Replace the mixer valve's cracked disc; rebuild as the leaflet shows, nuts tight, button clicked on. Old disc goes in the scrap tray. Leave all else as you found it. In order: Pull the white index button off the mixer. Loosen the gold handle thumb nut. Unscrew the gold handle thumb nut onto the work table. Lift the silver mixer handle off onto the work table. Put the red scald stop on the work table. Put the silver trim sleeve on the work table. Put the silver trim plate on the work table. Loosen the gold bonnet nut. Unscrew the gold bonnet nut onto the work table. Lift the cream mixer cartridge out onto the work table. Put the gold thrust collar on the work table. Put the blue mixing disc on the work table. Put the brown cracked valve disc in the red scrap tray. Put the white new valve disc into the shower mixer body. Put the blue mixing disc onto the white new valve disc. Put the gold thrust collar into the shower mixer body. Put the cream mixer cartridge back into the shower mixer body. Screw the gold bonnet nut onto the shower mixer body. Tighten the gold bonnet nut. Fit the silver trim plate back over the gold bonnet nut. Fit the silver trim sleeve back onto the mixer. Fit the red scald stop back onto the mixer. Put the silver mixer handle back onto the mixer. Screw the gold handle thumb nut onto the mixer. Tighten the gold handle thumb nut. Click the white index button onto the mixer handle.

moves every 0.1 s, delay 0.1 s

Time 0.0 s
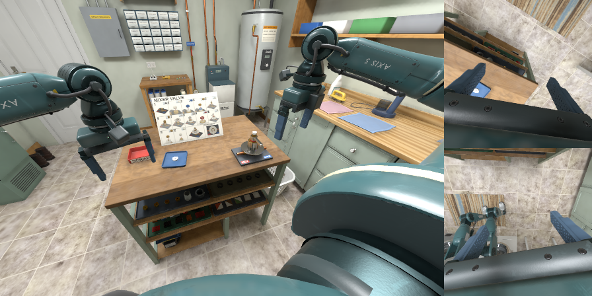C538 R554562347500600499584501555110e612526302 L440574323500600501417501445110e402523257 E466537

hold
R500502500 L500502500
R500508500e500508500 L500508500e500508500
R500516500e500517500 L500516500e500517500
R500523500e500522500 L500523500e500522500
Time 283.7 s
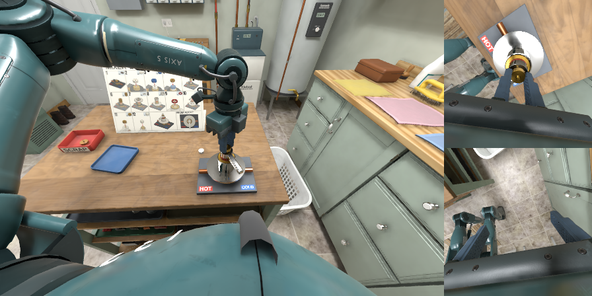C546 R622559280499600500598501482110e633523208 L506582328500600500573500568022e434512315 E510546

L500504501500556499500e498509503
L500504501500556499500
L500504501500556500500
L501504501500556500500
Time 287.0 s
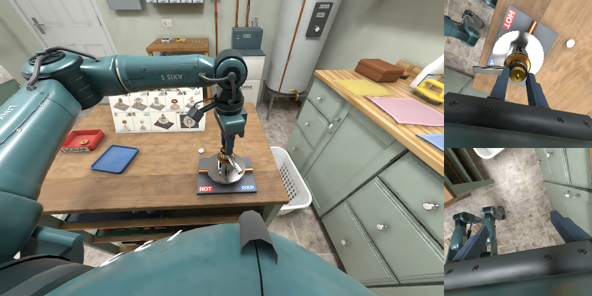C546 R622559280499600500598501482110e633523208 L506583328500600500474501596035e431531319 E510546

L500500500500496500500
L500500500501477501500
L500500500501456501500
L500500500500446500500
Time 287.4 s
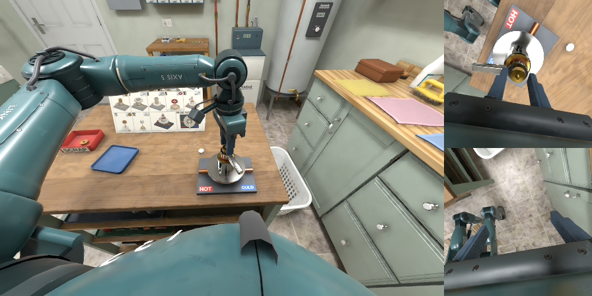C546 R622559280499600500598501482110e633523208 L506583328500600500460500592035e431530320 E510546

L500500500500445500500
L500500500500445500500e501493499
L500500500501444500500
L500500500500444501500
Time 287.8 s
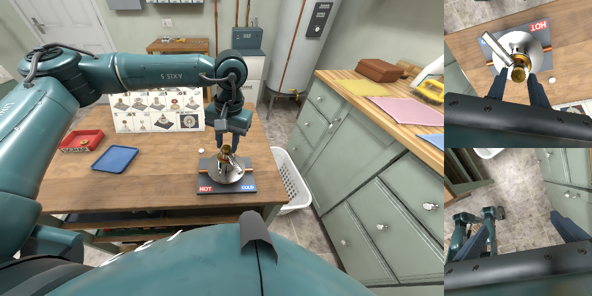C546 R622559280499600500598501482110e633523208 L506583328500600500406500534035e431529319 E510546

L500500500500445500500
L500500500501445500500
L500500500500444501500e500493499
L500500500500444501500
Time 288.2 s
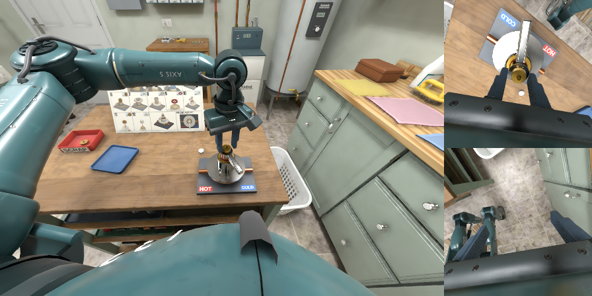C546 R622559280499600500598501482110e633523208 L506583328500600500412500453035e431527319 E510546

L500500500501445500500
L500500500501445500500e500492498
L500500500500444500500
L500500500500444500500
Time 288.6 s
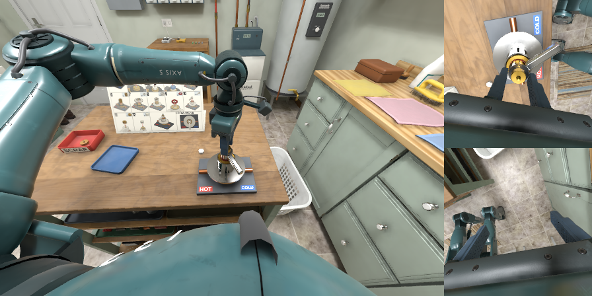C546 R622559280499600500598501482110e633523208 L506583328500600500476500403035e432524318 E510546

L500500500500445500500
L500500500500445501500
L500500500500445501500e502488497
L500500500501445501500
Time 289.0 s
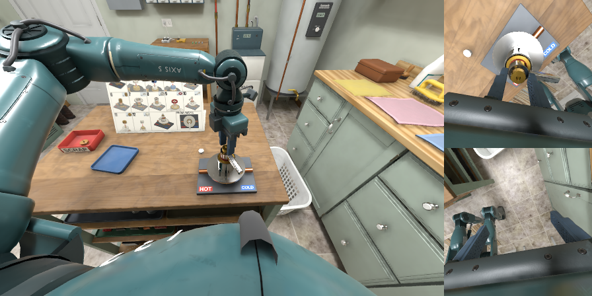C546 R622559280499600500598501482110e633523208 L506583328500600500556500417035e432521318 E510546

L500500500501444501500
L500500499500444500500
L500500500500445500500
L500500500501445500500
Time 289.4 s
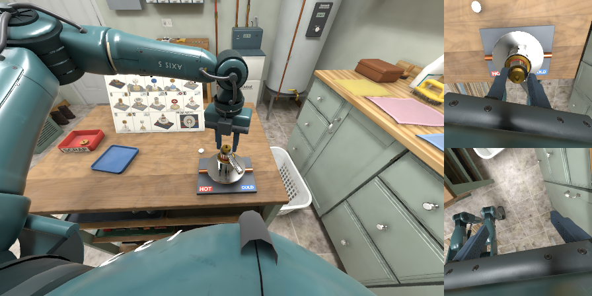C546 R622559280499600500598501482110e633523208 L506583328500600500599500486035e433516317 E510546

L500500500501444501500
L500500500500444501500
L500500501500445500500e503488496
L500499500500445500500
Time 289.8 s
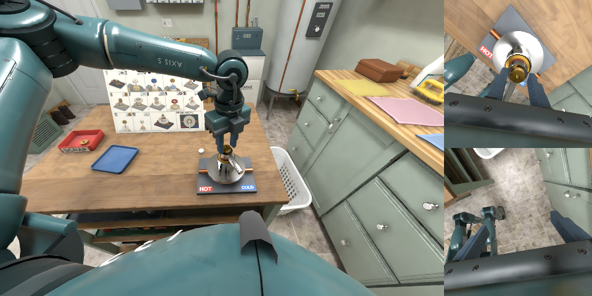C546 R622559280499600500598501482110e633523208 L506583328500600500577500564035e434513315 E510546

L500499500500448501500
L500500500500468500500
L500500500500489500500
hold
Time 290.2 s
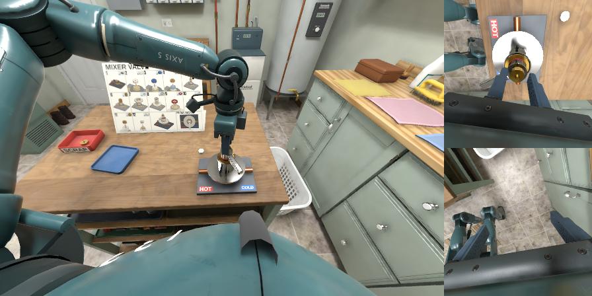C546 R622559280499600500598501482110e633523208 L506583328500600500519500598035e435509314 E510546

L500500500500500500464
hold
hold
hold
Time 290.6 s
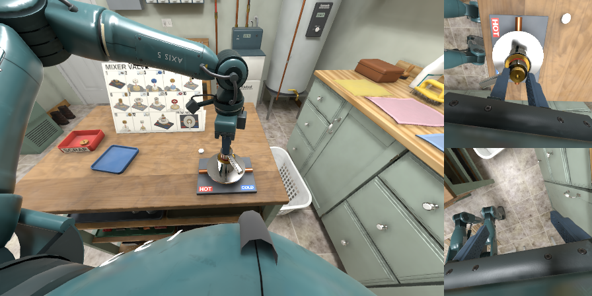C546 R622559280499600500598501482110e633523208 L506583328500600500517500599026e435508314 E510546

hold
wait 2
L500502501
L500504501500504500500
L500504501500523500500
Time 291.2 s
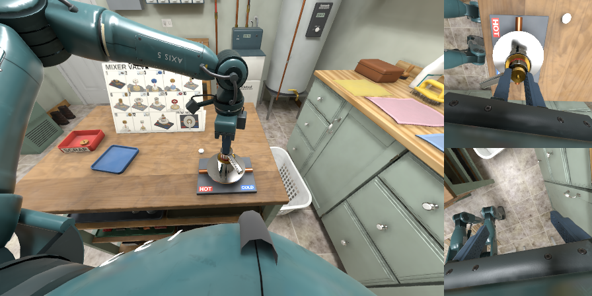C546 R622559280499600500598501482110e633523208 L506583328500600500518500598024e435509314 E510546

L500504501500544500500
L500504501500554500500
L500504501500556499500
L500504501500556499500
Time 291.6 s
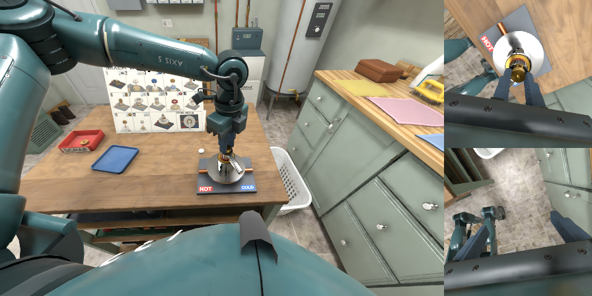C546 R622559280499600500598501482110e633523208 L506583328500600500573500568024e434512315 E510546

L500504501500556500500e498509503
L500504501500556500500e499507502
L500505501499556499500
L500505501499557499500
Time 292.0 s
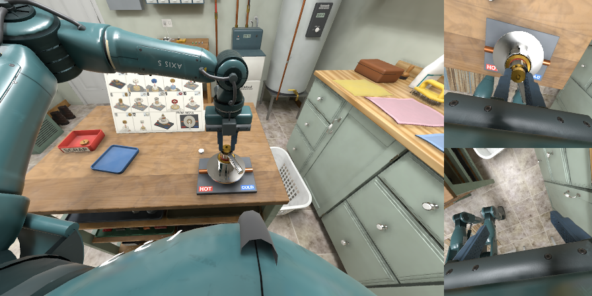C546 R622559280499600500598501482110e633523208 L506583328500600500600500492024e433515317 E510546

L501504501500557499500
L501504501500556499500
L501504501500556499500
L501505501499556499500e500507502
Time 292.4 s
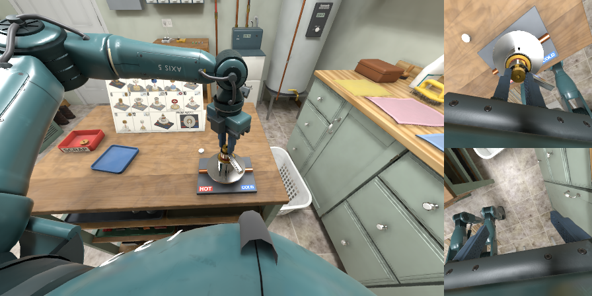C546 R622559280499600500598501482110e633523208 L506583328500600500561500421024e432520318 E510546

L501505501499556499500
L501505501499557499500
L501504500499557499500
L501504500499556499500
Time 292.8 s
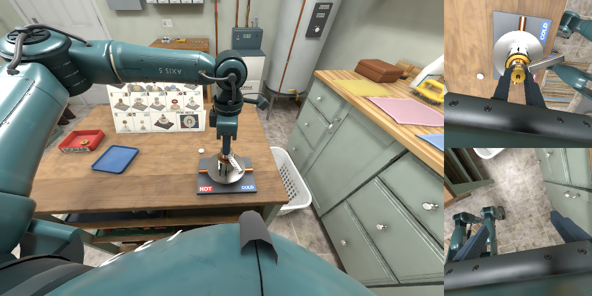C546 R622559280499600500598501482110e633523208 L506583328500600500482500402024e432523318 E510546

L501504500499556499500
L501504500499556500500e500505501
L501504500499556500500
L501504500499557500500
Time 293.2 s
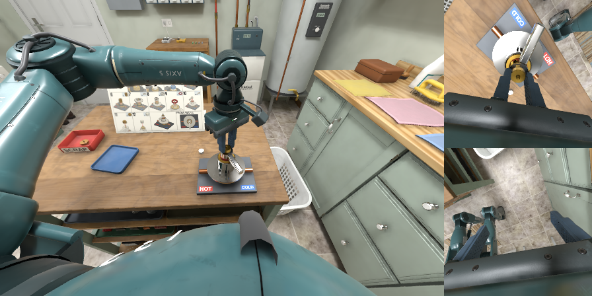C546 R622559280499600500598501482110e633523208 L506583328500600500415500447024e431526319 E510546

L501504500499557499500
L500504500499556499500
L500504500500556500500e500505501
L501504500500556500500e501504501
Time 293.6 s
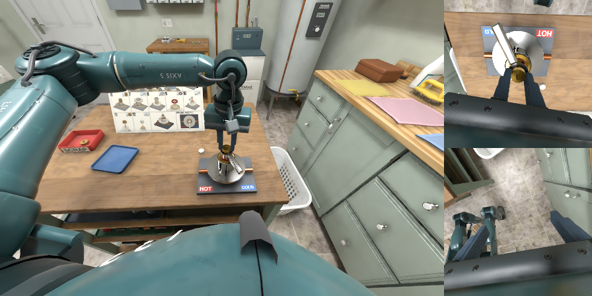C546 R622559280499600500598501482110e633523208 L506583328500600500404500527024e431528319 E510546

L501504500499557500500e501505501
L500504500499557500500e501507501
L500504500499552500500e501507501
L500504500499533500500e499503500
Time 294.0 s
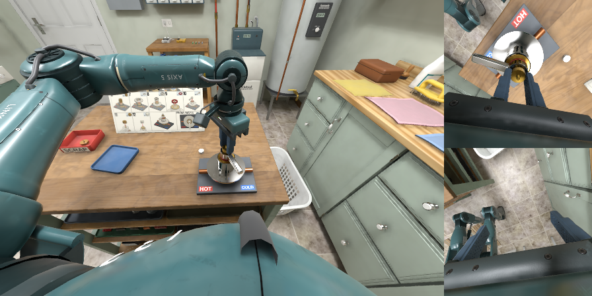C546 R622559280499600500598501482110e633523208 L506583328500600500455500589024e431530320 E510546

hold
L500504500500503500500
hold
hold
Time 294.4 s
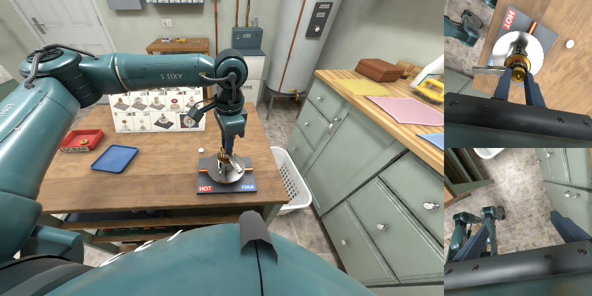C546 R622559280499600500598501482110e633523208 L506582328500600500473500596024e432530320 E510546

L500502500
L500501500500500500511
L500500500
hold
hold
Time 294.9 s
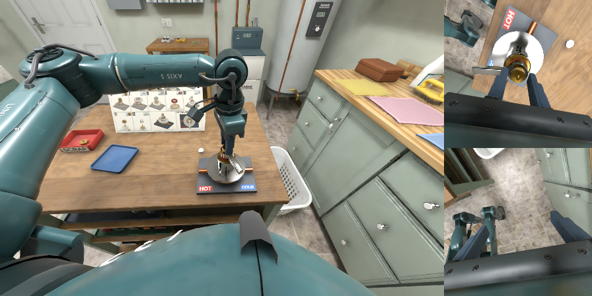C546 R622559280499600500598501482110e633523208 L506583328500600500473500596035e431530319 E510546

L500500500500496500500
L500500500500477500500
L500500500500456500500
L500500500500446500500
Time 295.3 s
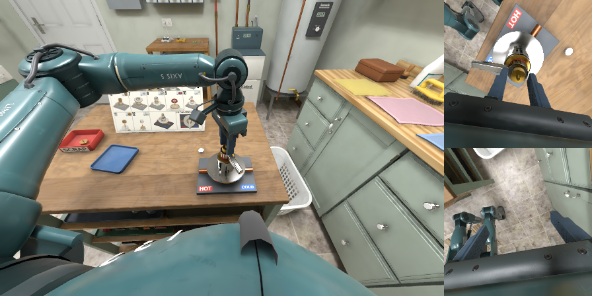C546 R622559280499600500598501482110e633523208 L506582328500600500452500587035e431529319 E510546

L500500500500445500500
L500500500500445500500
L500500500500445501500e500492499
L500500500500444501500
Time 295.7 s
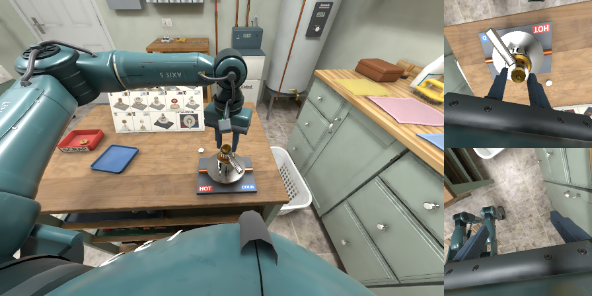C546 R622559280499600500598501482110e633523208 L506583328500600500403500523035e431528319 E510546

L501500500501444500500
L500501500501445500500
L499500500500445501500
L500500500500445500500
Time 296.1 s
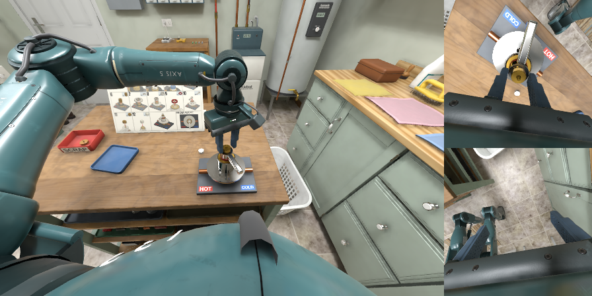C546 R622559280499600500598501482110e633523208 L506583328500600500417500444035e431526319 E510546

L501500500501444500500e500490498
L500500500501444501500
L500500500500445501500
L500500500500445500500
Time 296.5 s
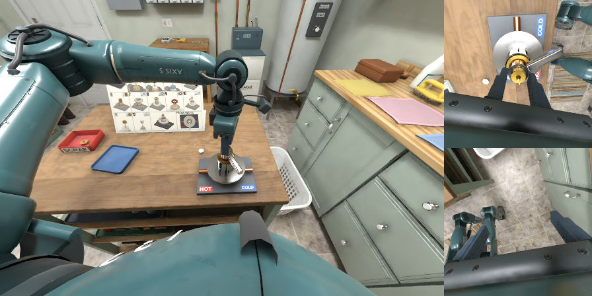C546 R622559280499600500598501482110e633523208 L506583328500600500486500401035e432523318 E510546

L500500500500445500500
L500500500501445500500
L500500500501444501500e502489497
L500500500500444501500
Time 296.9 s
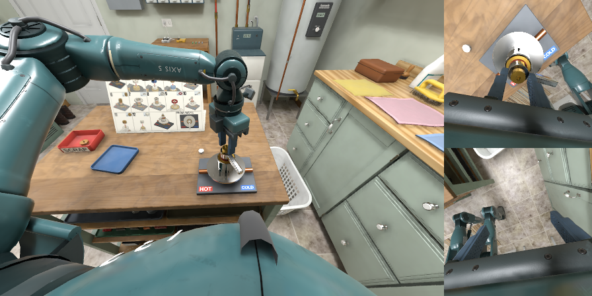C546 R622559280499600500598501482110e633523208 L506583328500600500564500423035e432521318 E510546

L500499500500445500500
L500500500500445500500
L500500500501444501500
L500500500501444501500
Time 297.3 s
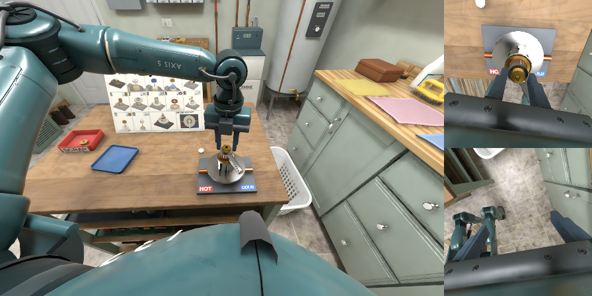C546 R622559280499600500598501482110e633523208 L506583328500600500600500496035e433516316 E510546

L500500500500445500500e503487496
L500500500500445500500
L500500500500445501500
L500500500500445501500
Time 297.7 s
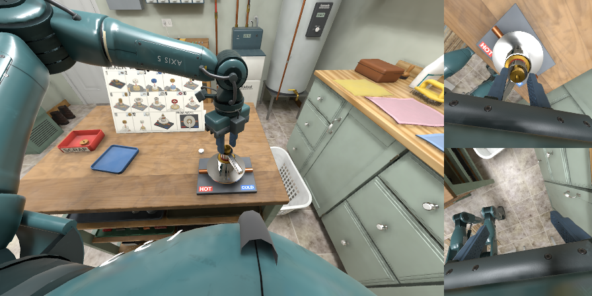C546 R622559280499600500598501482110e633523208 L506583328500600500570500571035e434512315 E510546

L500500500501448500500
L500500500501467500500
hold
hold
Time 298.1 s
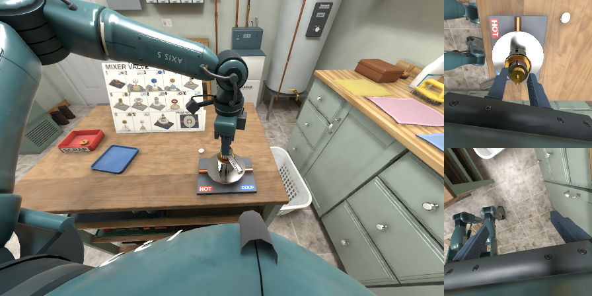C546 R622559280499600500598501482110e633523208 L506583328500600500518500598035e435508314 E510546

L500500500500500500465
hold
hold
hold
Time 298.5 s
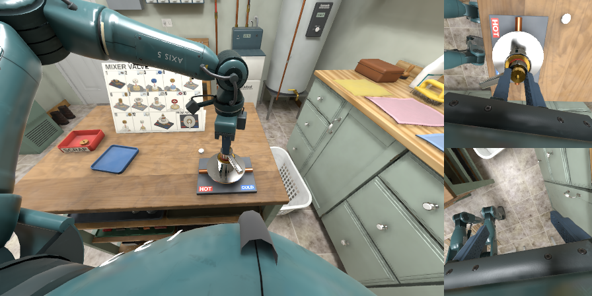C546 R622559280499600500598501482110e633523208 L506583328500600500517500598024e435508314 E510546

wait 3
L500502501
L500504501500504500500
L500504501500523500500
L500504501499544500500
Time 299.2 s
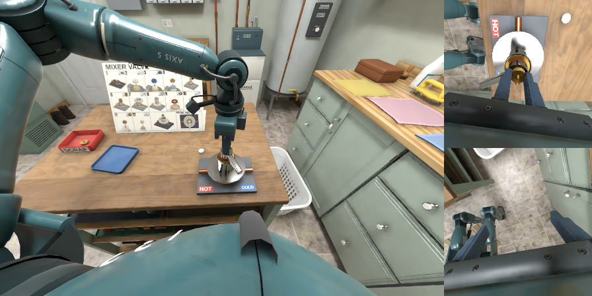C546 R622559280499600500598501482110e633523208 L506583328500600500520500598022e435508314 E510546

L500504501499554499500
L500504501500556499500
L500504501500556499500
L500504501500556500500e499509503
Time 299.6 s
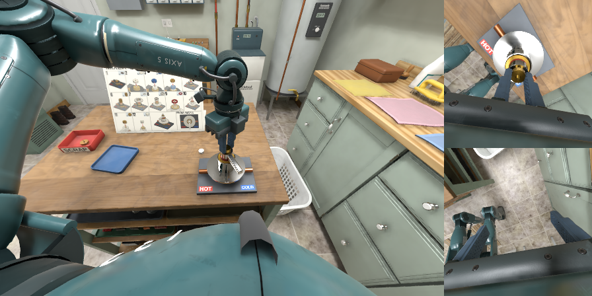C546 R622559280499600500598501482110e633523208 L506583328500600500573500568022e434513316 E510546

L500504501500557500500e499509503
L500504501499557499500e498510503
L500504501499556499500
L500504501500556499500
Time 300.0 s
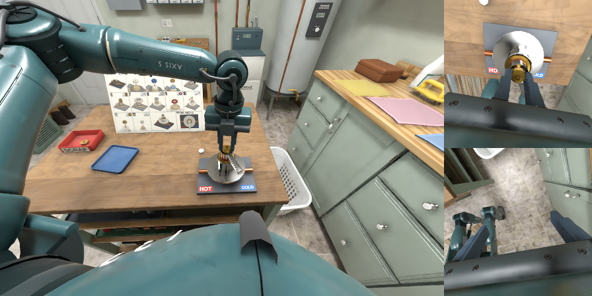C546 R622559280499600500598501482110e633523208 L506583328500600500598500481022e433516317 E510546

L501504501500556499500
L501504501499556499500
L501504501499556499500
L501504500500556499500e500508502
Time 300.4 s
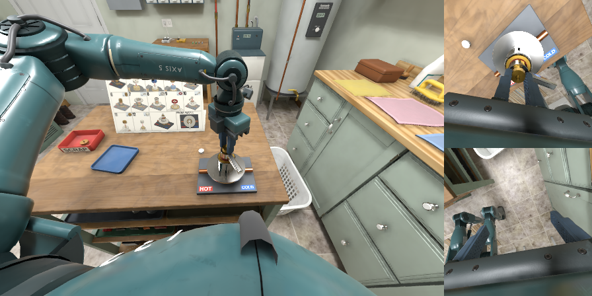C546 R622559280499600500598501482110e633523208 L506583328500600500552500415022e432521318 E510546

L501504500500557499500e498505501
L501504501499557499500
L501504501499556499500
L501504500499556499500
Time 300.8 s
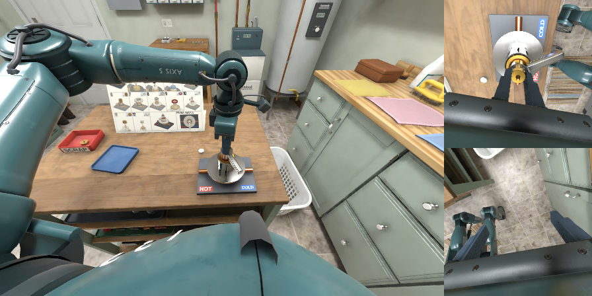C546 R622559280499600500598501482110e633523208 L506583328500600500482500402022e432523318 E510546

L501504500499556500500
L501504500499556500500e500505501
L500504500499557499500
L500504500499557499500
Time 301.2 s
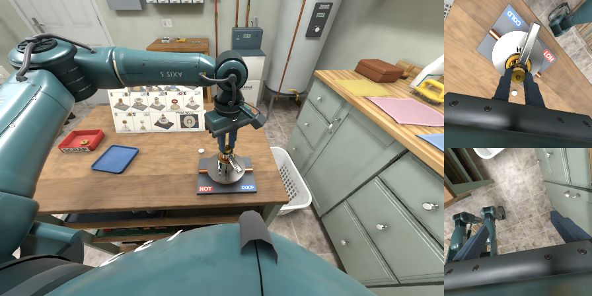C546 R622559280499600500598501482110e633523208 L506583328500600500410500456022e432526319 E510546

L500504500499556500500
L501504500499556500500
L500504500499556500500
L500504500499556500500e501505501
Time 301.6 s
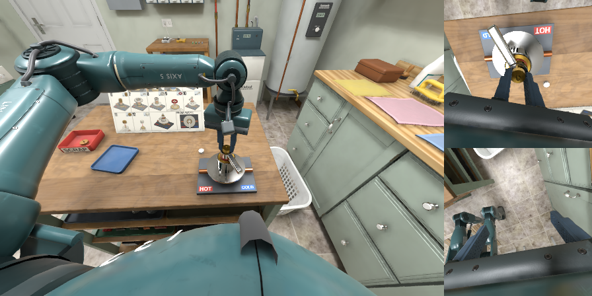C546 R622559280499600500598501482110e633523208 L506583328500600500407500537022e431529319 E510546

L500504500499557500500e499502500
L500504500499553500500
L500504500499533500500
L500504500499512500500
